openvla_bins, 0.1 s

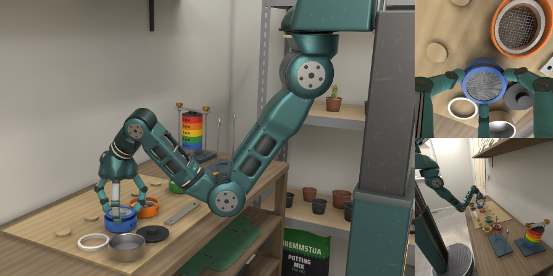R -221 184 1097, -1 97 25, 89 13 -44, 71, tips 0 -43 152, 38 22 152, -38 22 152. Base. Camera 509, 2 -97 -25

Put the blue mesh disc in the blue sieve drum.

128 128 128 128 128 128 136 128 124 128 131 130 128 125 130 128 128 128 128
